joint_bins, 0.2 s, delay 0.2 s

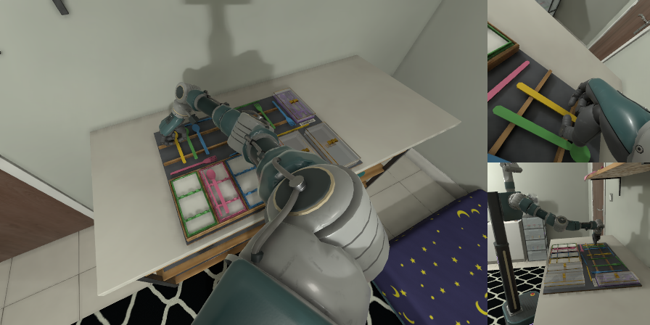R joints 47 37 -28 41 81 -75 -79, 624 -348 27, -1 -1 -100, 50 87 -1, 9, tips 17 30 106, 18 64 108, 6 44 74, -10 40 66, -21 39 59. Torso joints 741. Base. Head -56 55. Camera 95 -65 656, 32 -47 -82, -83 -56 0

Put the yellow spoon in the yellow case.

129 126 128 124 128 129 125 25 128 128 128 128 128 128 128 128 128 128 128 128 128 128 128 128 128 128 128 128 128
